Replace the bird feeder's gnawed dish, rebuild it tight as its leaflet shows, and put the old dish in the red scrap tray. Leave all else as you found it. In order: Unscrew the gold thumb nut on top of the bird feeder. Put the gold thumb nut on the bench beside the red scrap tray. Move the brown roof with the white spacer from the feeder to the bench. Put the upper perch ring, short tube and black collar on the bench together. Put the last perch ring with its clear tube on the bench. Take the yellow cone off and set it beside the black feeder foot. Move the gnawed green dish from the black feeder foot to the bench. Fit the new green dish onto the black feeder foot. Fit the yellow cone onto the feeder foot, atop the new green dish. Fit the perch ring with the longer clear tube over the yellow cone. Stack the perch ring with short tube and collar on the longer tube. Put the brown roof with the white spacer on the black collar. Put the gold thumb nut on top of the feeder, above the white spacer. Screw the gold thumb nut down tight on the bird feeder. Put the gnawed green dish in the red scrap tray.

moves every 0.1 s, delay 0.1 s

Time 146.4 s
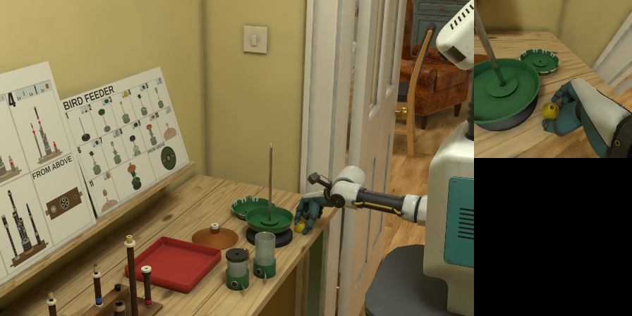C521 R550706655461591487468500595025t515518624i515574625m506544574r490540567l479539560e635660582

R500499499t500504500i500496500
Rt500504500i500496500
Rt500505500i500496500
Ri500501500
Ri500497499m500500499r500500499l500500499
Rt500507499i501493499m500500497r500500497l501500497
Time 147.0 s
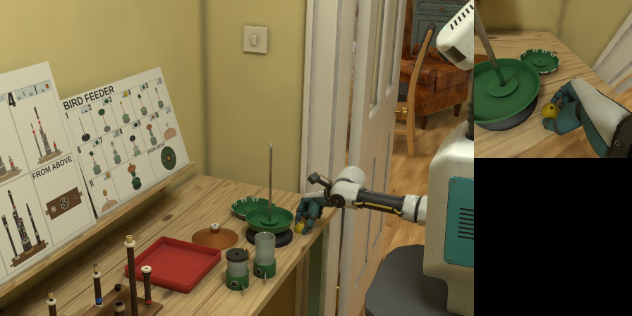C521 R550706655461591487468500595022t516521625i515572625m506544574r490540567l479539560e635660582

R500497499i501492499
R500494499t500508498m500500497r500500497l501501497
R501488500m500500497r500500497l501500497
R502480501t499505499i500495499m500500497r500500497l500500498
R503472505m500500497r500501498l500501498
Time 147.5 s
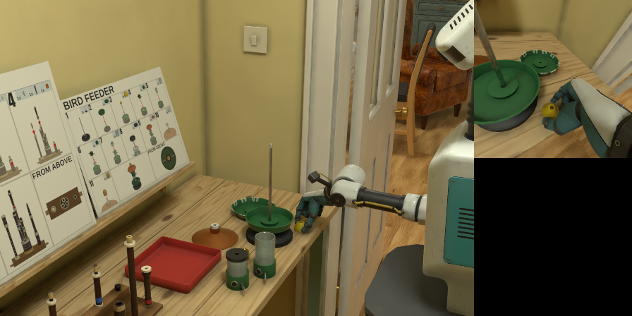C521 R550704655461591487468500595020t516522624i515570625m506544570r490540562l479539555e637658583

R504466511
R506463522t501505499l500501500
R509463535
R510467544
R511470550
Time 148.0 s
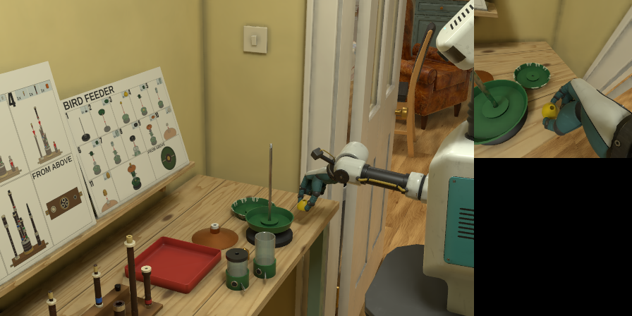C521 R553688667461591487468500595021t516521624i515570625m506544567r490541560l479540555e637647593

R511470551
R511468550
R510465545t500506499m500500501
R509462537501500499500t500507499i501494499m500501500
R507461523i501493499r499501499l500500499
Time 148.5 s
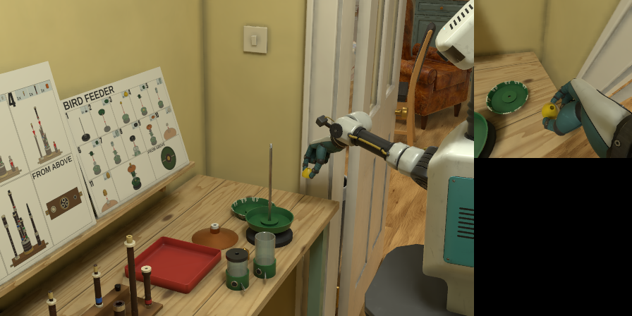C521 R559672692461591486468500595021t516521624i515570625m506544568r490541560l479540555e619635602

R505461510t500508499i501492499m500500498r499501498
R503460496t500507499i501493499m500500498l500500498
R499458483t500505499i501495499m500500499l500500499
R493459470m500500501r500500501l501500501
R486460461m500500502
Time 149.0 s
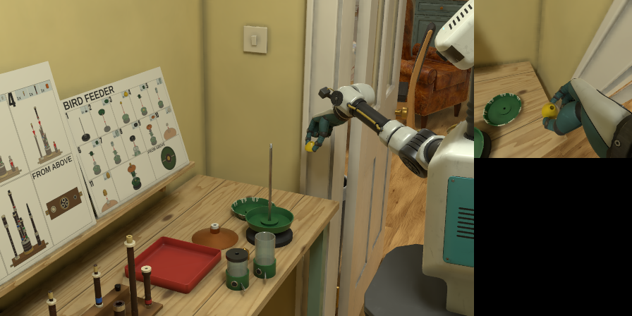C521 R559653693462592488468500595021t515521624i515570626m506544566r490542559l478541553e623630605

R479463456i500495499
R474466454t500506499
R470470453t500507499i500494499r500500499
R467473453t501508499i501493499m500500499l500500499
R465476454m500500498r500501498
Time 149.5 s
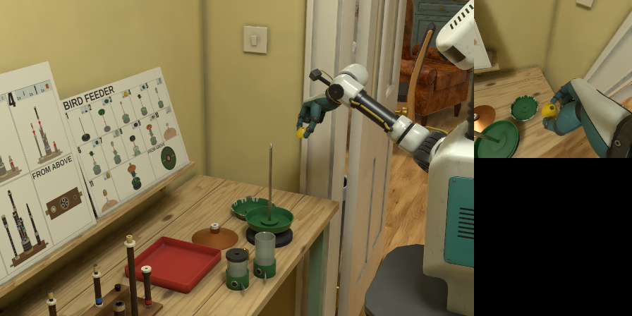C521 R547637671462592488468499595021t515521624i515570625m506544567r490541560l479541554e624633603

R465478455t500508499i501492498l500501498
R466481456m500500498
R470486461r500500499
R475492468
R481500476
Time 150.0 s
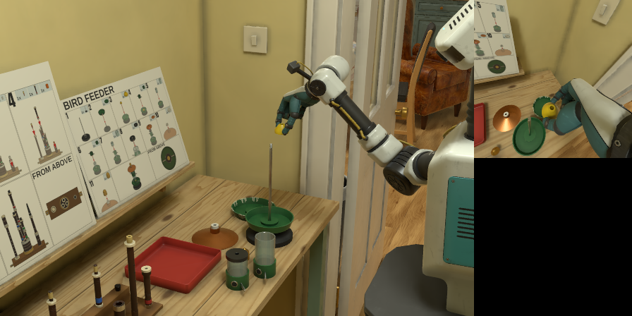C521 R531628651461591488468499595021t515521625i515569625m506544565r490542558l478542552e602641597

R488505483t500506499i500495499m500500501
R494507490t500505499i500496499m500500502r500500501l500499501
R498505495500499500500r500500502l501499502
R500502498m500500502
hold
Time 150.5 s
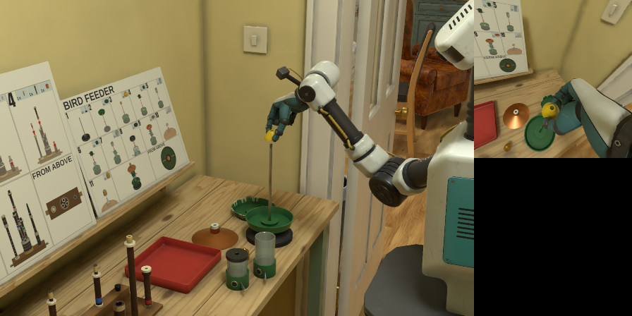C521 R526631645462591487468500595021t515521624i514570625m506544566r490542559l479541553e599644593

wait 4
R501498498
hold
hold
R500497498
hold
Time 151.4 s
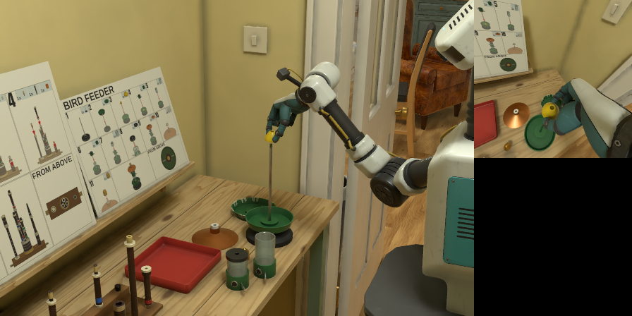C521 R526631645462591487467500595021t515521624i514570625m506544567r490542560l479541554e599644593

R500498498
R500500498
R499502498
R498503498
R498504498
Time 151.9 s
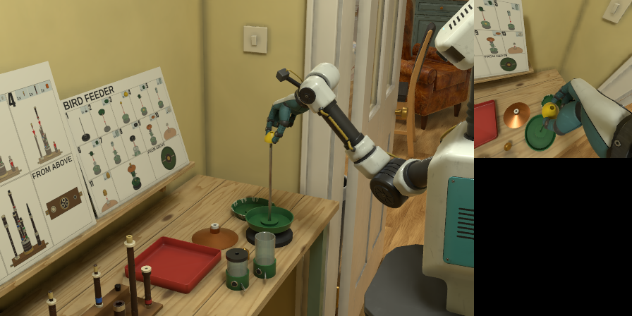C521 R526633645462591487467500595021t515521624i514570625m506544567r490542560l479541554e599645593

R500503498
R501503499
R501503499
R500504499
R500503498
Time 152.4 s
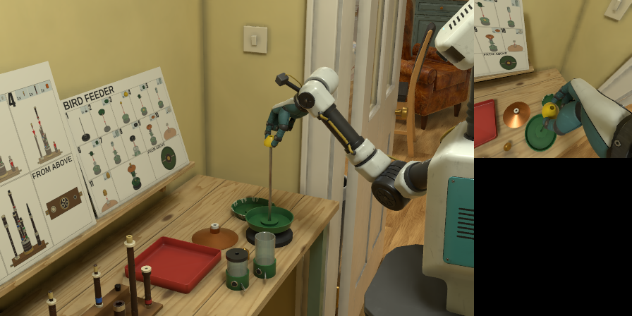C521 R525635645462591487467500595021t515521624i514570625m506544567r490542560l479541554e600646592

R500502498
R500501498
hold
hold
hold
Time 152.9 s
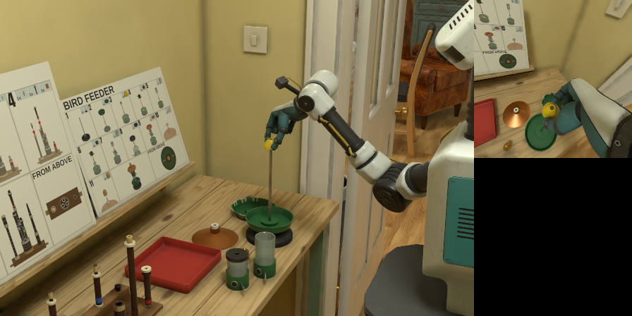C521 R525637645462591487468500595021t515521624i514570625m506544567r490542560l479541554e601647592

R501501499
R501505499
R501512499500500501500
R501519498
R501528498499500501500
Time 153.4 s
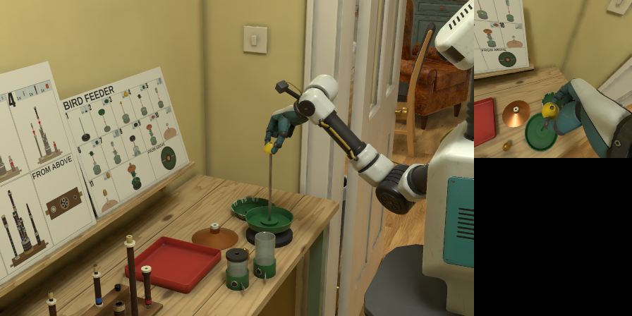C521 R526642645461591487467500595021t515521624i514570625m506544567r490542560l479541554e604649591

R500535499
R500544499
R500550498
R501554498
R500554499
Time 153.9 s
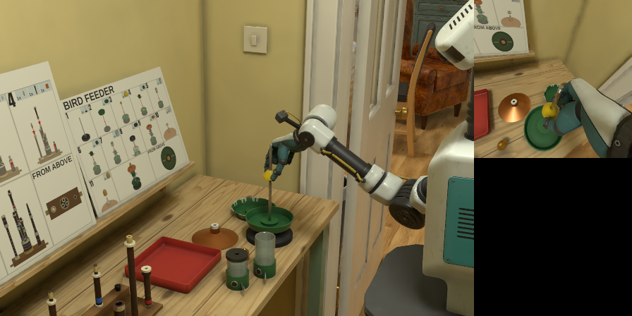C521 R526665645461591486467501595021t515522624i514570625m506544567r490542560l479541554e611658585

R500551499
R500545499
R501536498
R501528498
R501521498
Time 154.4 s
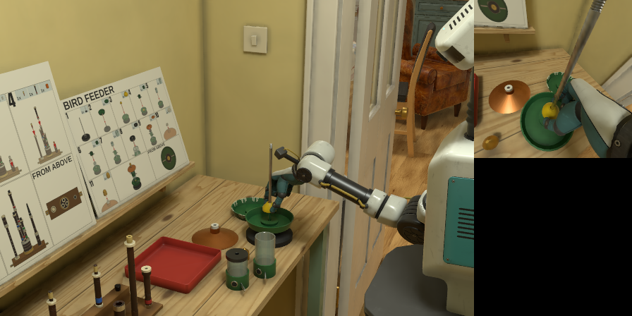C521 R526687645461591486467501595021t515522624i514570625m506544567r490542560l479541554e613664578

R500514499
R500508499
R500505499
hold
hold
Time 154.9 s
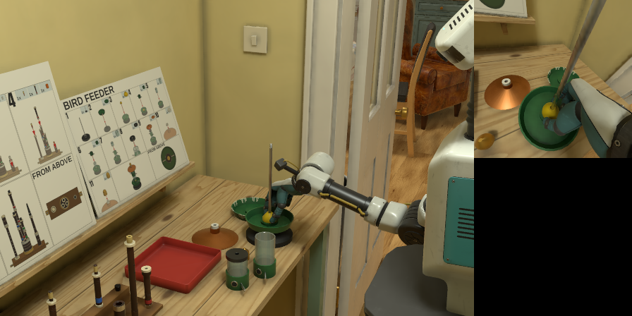C521 R525693645460591486467500595021t515522624i514570625m506544567r490542560l479541554e613665576

hold
Rt500502500i501497500
Rt499500500i500499500
Rt500498500i500502500
Rt500496500i499504500
R502496499t501490500i500511500m500500502r500499502l500499501
R503492500t500492500m500499504r500500502l500499502
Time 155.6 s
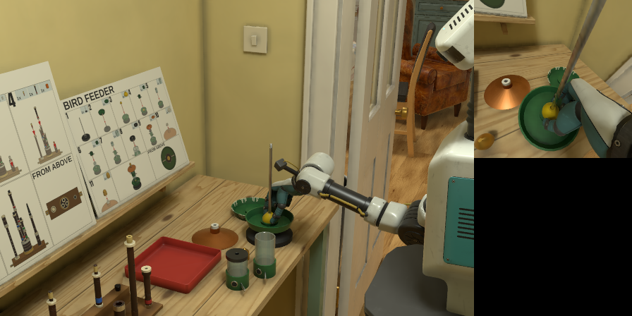C521 R525693645461591486467500595026t515518624i514574625m506544567r490542560l479540554e613665576

R506485501m500499505r500500503l500500503
R508480501m500500504r500500502l500500503
R511477501r500500502
R511478501m500500502r500500502l500500502
R509483500500499501500
